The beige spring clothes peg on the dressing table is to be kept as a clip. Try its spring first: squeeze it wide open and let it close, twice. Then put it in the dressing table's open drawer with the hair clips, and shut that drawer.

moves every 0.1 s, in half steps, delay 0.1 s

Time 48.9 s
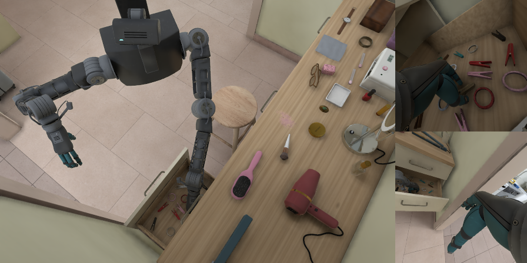C566 R374750343500600500536500407096t515488623i521606624m504606625r487607622e304758404 L484871304500600500508500600018t515476625i515429625m506457571r490460564e502787410

L502444500i500502500m500500502r500500501e563486503
L500422502t500494500i500504500r500500501e575476504
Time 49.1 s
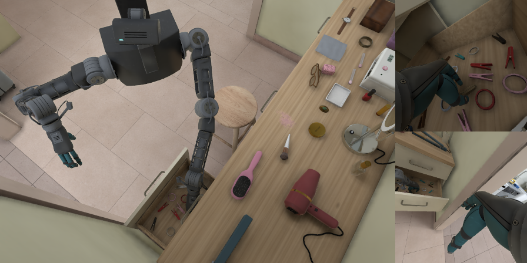C566 R374750343500600500536500407096t515488623i521606624m504606625r487607622e304758404 L484866304500600500508500600018t515476625i515429625m506457573r490460565e506787410

L495404511500498500500e580470507
L491396521498498500500t500494500i500504500e578470511
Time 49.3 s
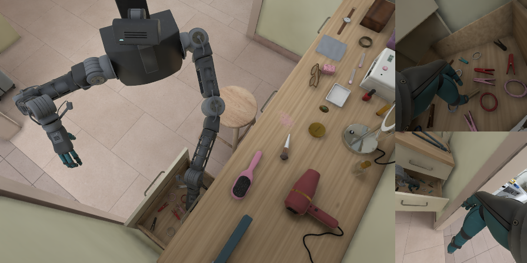C566 R374750343500600500536500407096t515488623i521606624m504606625r487607622e304758404 L484857304500600500508500600014t515474625i515431625m506457574r490460566e514785411

L488394528496500501500t500495500i500504500e573468514
L488396530496500501500t500495500i500504500
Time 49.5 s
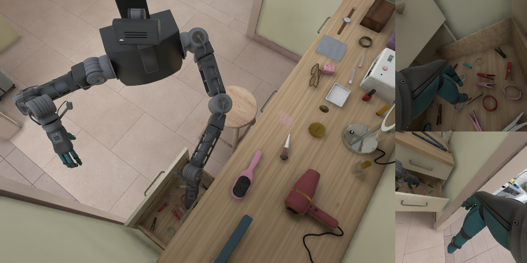C566 R374750343500600500536500407096t515488623i521606624m504606625r487607622e304758404 L483846306500600498507502600010t516470625i515433625m506457574r490460566e522782412

L486394530498500498500t500495500i500504500
L484394531496500499500t499495500i500504500
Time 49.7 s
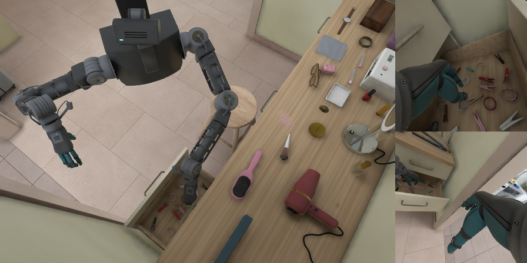C566 R374750343500600500536500407096t515488623i521606624m504606625r487607622e304758404 L482835310501600496506504600005t516467625i516436625m506457574r490460566e529778413

L479398537494500499500t499495500i500504500
L474408546490498497500t499495500i500505500e538468511
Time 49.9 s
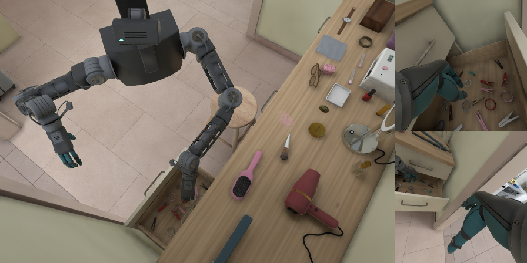C566 R374750343500600500536500407096t515488623i521606624m504606625r487607622e304758404 L481824313501600494506506600001t515464625i516438625m506457574r490460566e534775415

L464424562483494496500t500495500i500505500
L454446577477492493500t500495499i500505500
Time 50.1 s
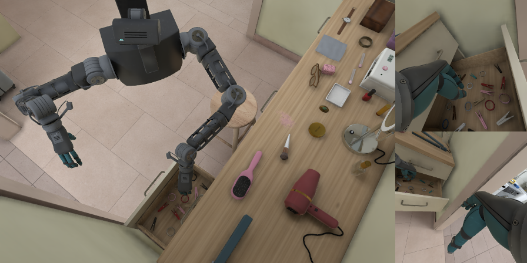C566 R374750343500600500536500407096t515488623i521606624m504606625r487607622e304758404 L478814318503599489505510599000t515461625i516441625m506457574r490460566e538772416

L444474589473492492500i500505500
L440494589468492490500t500498500i501505500
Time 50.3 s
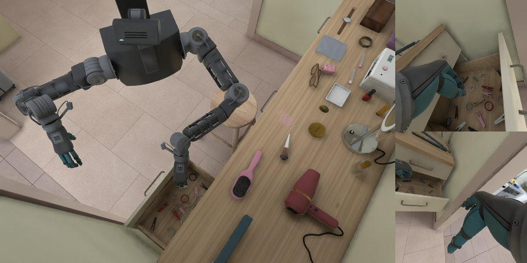C566 R374750343500600500536500407096t515488623i521606624m504606625r487607622e304758404 L473809326506598480502520598000t515458624i516444626m506457574r490460566e541771418

L440504589466490491500t500499500e491532507
L440502589466490491500t501491497i502509496m500500499r500500499e480530499
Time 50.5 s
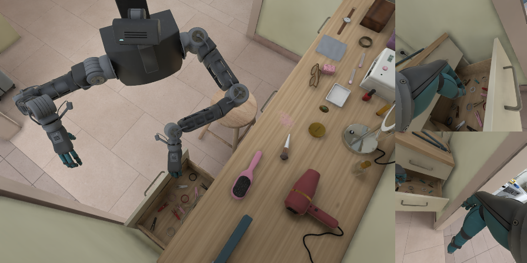C566 R374750343500600500536500407096t515488623i521606624m504606625r487607622e304758404 L467809335510594469500531595000t515458625i516446626m506457574r490460566e542775420

L440502589466490491500t502479491i503520491m500500497r500500497e467532493
L441504585466490489500t502486495i502512495e456534488
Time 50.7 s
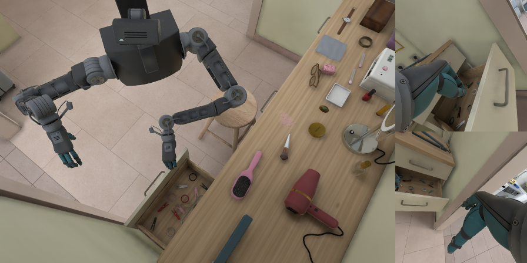C566 R374750343500600500536500407096t515488623i521606624m504606625r487607622e304758404 L461809344514589458498543590000t515457624i517447625m506457573r490460566e540778420

L446516576466490489500t500496499i499503499m500500497r500500497e448538487
L458532562466490491500m500500497r500500497e446538489
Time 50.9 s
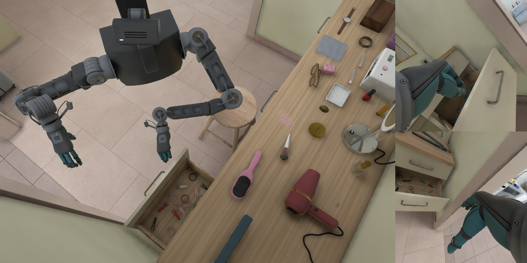C566 R374750343500600500536500407096t515488623i521606624m504606625r487607622e304757404 L455809353519583447496554584000t515456624i518447626m506457571r490460563e536781419

L477560538466488491500t501497499i500503499m500500497r500500497e452556507
L494584515466488491500t501496498m500500497r500499498e458580534
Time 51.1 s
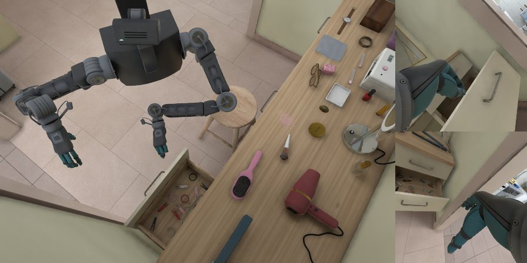C566 R374750343500600500536500407096t515488623i521606624m504606625r487607622e304758404 L451813358524575438495564576000t514457624i516446626m506457569r490459561e530785418

L506594501468488490500m500500499e465590551
L513588494473488492500e472578557
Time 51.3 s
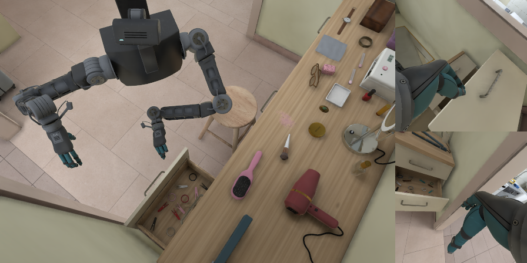C566 R374750343500600500536500407096t515488623i521606624m504606625r487607622e304757404 L451822359530566431494573568000t514457624i517446626m506456568r490459560e526793421

L526560482481492495500e491552548
L538530470489496495500e513526535
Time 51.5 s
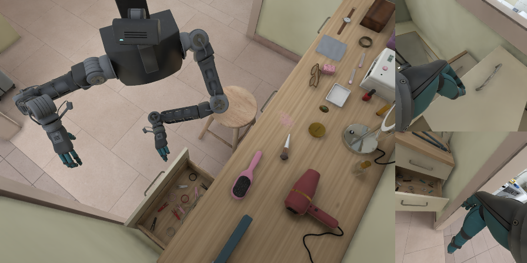C566 R374750343500600500536500407096t515488623i521606624m504606625r487607622e304757404 L453831358535559427493579561000t514457624i517446626m506456568r490459560e523802427

L550510465t500497499e527506520
L553504462498498498500e531492508
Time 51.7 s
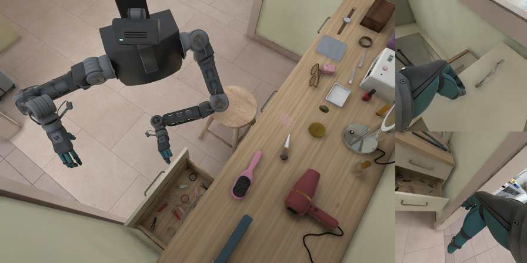C566 R374750343500600500536500407096t515488623i521606624m504606625r487607622e304758404 L457833354536556426493581558000t514457624i517446626m506456568r490459560e523805430

L557500460496492499500i500503499e520488499
L566502450492482497500e508492497
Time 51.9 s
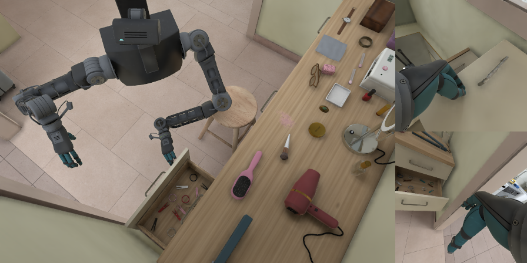C566 R373750343500600500536500407096t515488623i521606624m504606625r487607622e304758404 L462833351537556426493581558000t514458624i517447625m506456568r490459560e526805431

L573500445488474498500e493496493
L577500443486472498500t501496498e486498490
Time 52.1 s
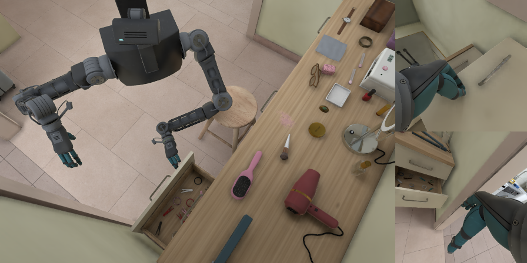C566 R373750343500600500535500407096t515488623i521606624m504606625r487607622e304758404 L469833346543553427490583554000t514458624i517448625m506456568r490459560e527804431

L575500443485470496500e482498486
L575502445485470496500e476500485
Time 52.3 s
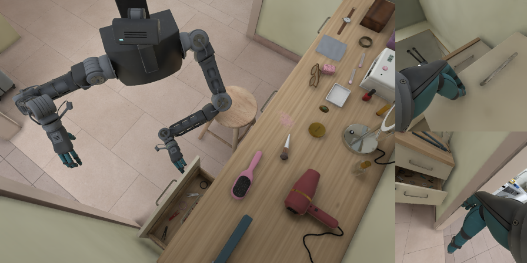C566 R374750343500600500536500407096t515488623i521606624m504606625r487607622e304758404 L477833340551549429485586548000t514458624i517448625m506456568r490459560e526804430

L575502443485472496500t501496499i501501500e473498484
L575502443485472496500e467496480
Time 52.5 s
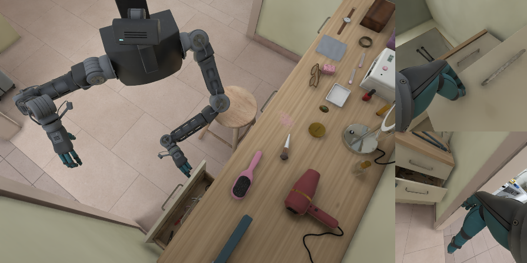C566 R373750343500600500536500407096t515488623i521606624m504606625r487607622e304758404 L485833335559544432482589542000t514459624i517448625m506456568r490459560e524804429

L575500445485472496500
L571500446485474496500
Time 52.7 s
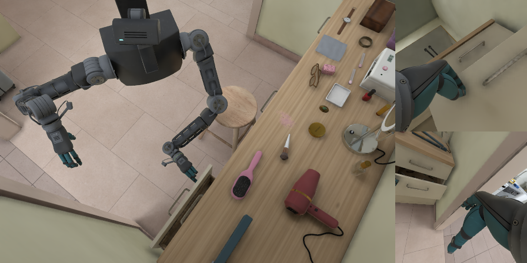C566 R374750343500600500536500407096t515488623i521606624m504606625r487607622e304758404 L493833329566540436479591535000t514459624i518448625m506456568r490459560e520803427

L560500453490478497500
L547500463492486499500t501497498
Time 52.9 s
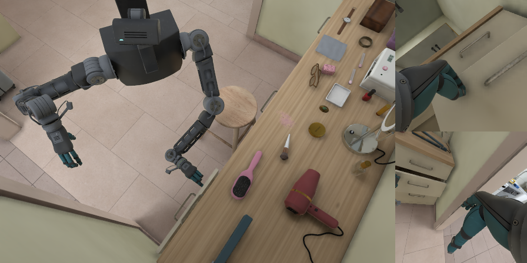C566 R374750343500600500536500407096t515488623i521606624m504606625r487607622e304758404 L501833324572535441477593528000t514459624i518447626m506456568r490459560e516803424

L537500473496492501500i500501499
L533500479
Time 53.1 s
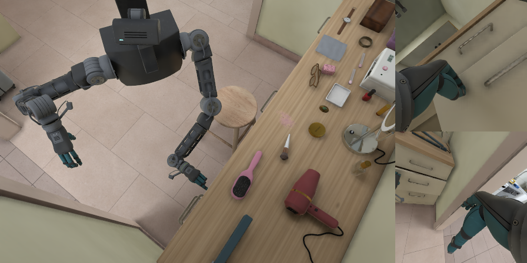C566 R374750343500600500536500407096t515488623i521606624m504606625r487607622e304758404 L505833320575534443476594525000t515458623i518447626m506456568r490459560e512802422

L528500482500500500500t500497499
L524500485
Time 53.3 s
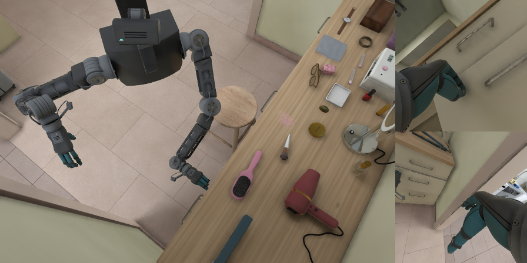C566 R374750343500600500536500407096t515488623i521606624m504606625r487607622e304758404 L509833318576534444476594525000t515458623i518447625m506456568r490459560e511802421

L513500490
Lt500502501i499500501m500500507r500501506
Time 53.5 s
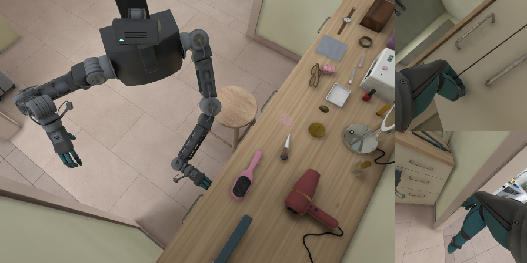C566 R374750343500600500536500407096t515488623i521606624m504606625r487607622e304758404 L511833317576534444476594524000t514458623i518446625m506456568r490459560e511801421

hold
hold
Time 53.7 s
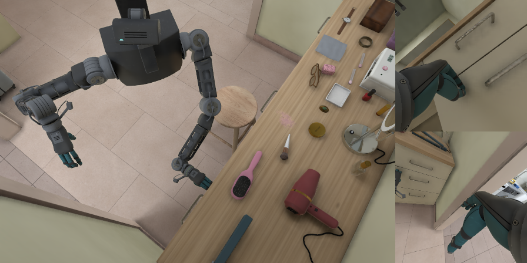C566 R374750343500600500536500407096t515488623i521606624m504606625r487607622e304758404 L511833317575534444476594525000t514459624i517446626m506457571r490459563e511801421

L491498505t500508500i499494500
L478496515t501520500i498478499
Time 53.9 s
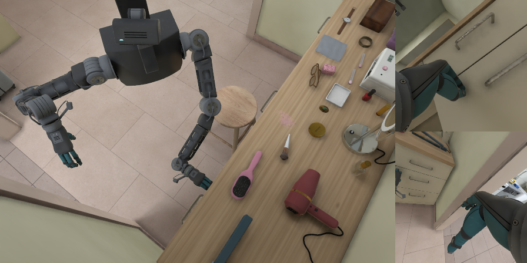C566 R374750343500600500536500407096t515488623i521606624m504606625r487607622e304758404 L511833317575534444476594525000t514461624i517447626m506457574r490460566e511801421

L458494530t500530500i498470499
L440490545t500524500e503506508
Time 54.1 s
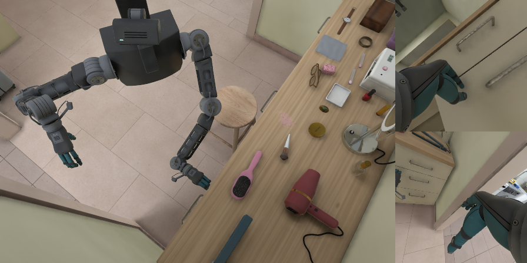C566 R374750343500600500536500407096t515488623i521606624m504606625r487607622e304758404 L508832319575534444476594525012t515473624i516434626m506456575r490460566e511801421

L423486555t500514500i499486500e499508506
L417486558i500496500e488518514
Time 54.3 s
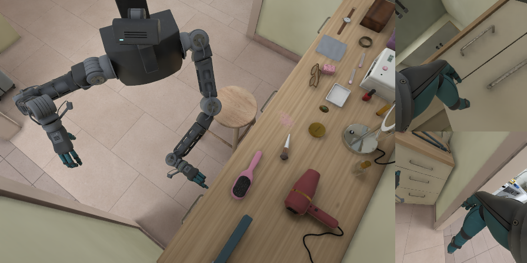C566 R374750343500600500536500407096t515488623i521606624m504606625r487607622e304758404 L501831324575534444476594525037t514489624i515417625m506456575r490460566e512802422

L421488556e477532523
L430488548e472534530
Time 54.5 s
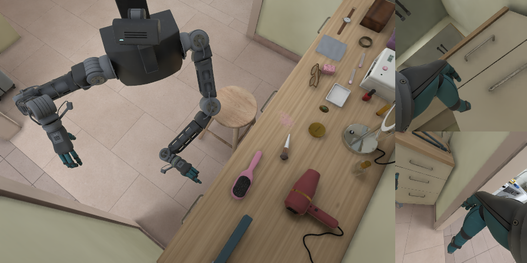C566 R374750343500600500536500407096t515488623i521606624m504606625r487607622e304758404 L492830330575534444476594525041t514492624i515415626m506456575r490460566e511804424

L448490536t500499500e475528526
L469494523e484516516
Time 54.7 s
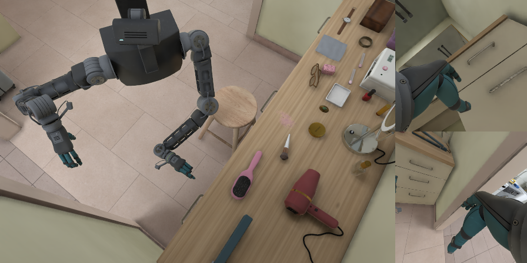C566 R374750343500600500536500407096t515488623i521606624m504606625r487607622e304758404 L485829335575534444476594525041t514492624i515415626m506456575r490460566e508808427

L487498510e493508507
hold
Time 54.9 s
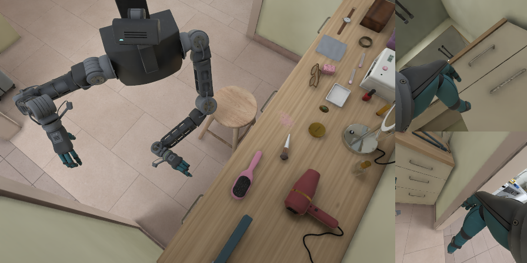C566 R374750343500600500536500407096t515488623i521606624m504606625r487607622e304758404 L482828337575534444476594525040t514491624i515415626m506456575r490460566e506810429

L500500500
hold
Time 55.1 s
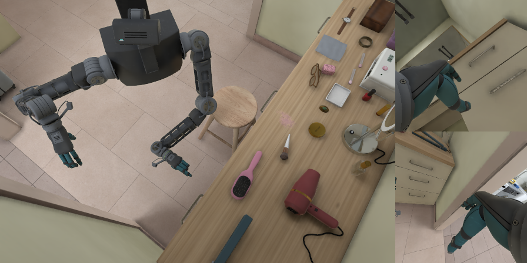C566 R374750343500600500536500407096t515488623i521606624m504606625r487607622e304758404 L482828337576534444476594525040t514491624i515415626m506456575r490460566e506810429

hold
hold
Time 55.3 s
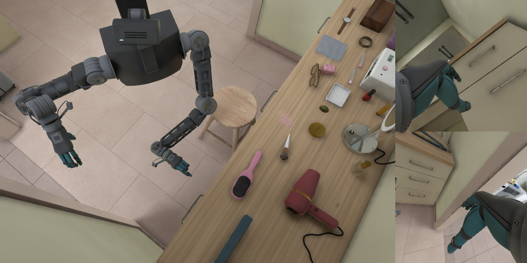C566 R374750343500600500536500407096t515488623i521606624m504606625r487607622e304758404 L482828337576534444476594525040t514491624i515415626m506456575r490460566e506810429

hold
hold
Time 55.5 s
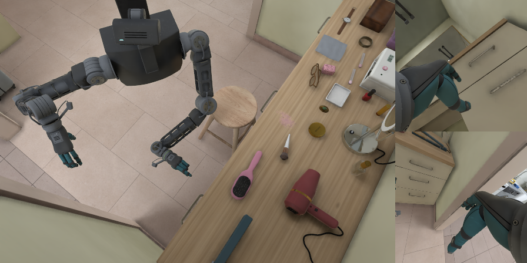C566 R374750343500600500536500407096t515488623i521606624m504606625r487607622e304758404 L482828337576534444476594525040t514491624i515415626m506456575r490460566e506810429

hold
hold
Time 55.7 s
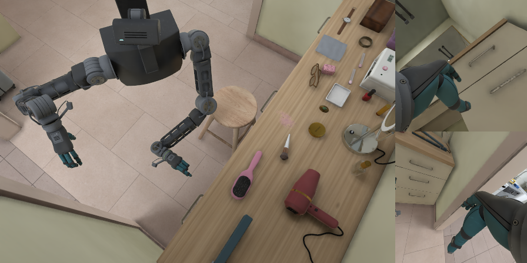C566 R374750343500600500536500407096t515488623i521606624m504606625r487607622e304758404 L482828337576534444476594525040t514491624i515415626m506456575r490460566e506810429

done
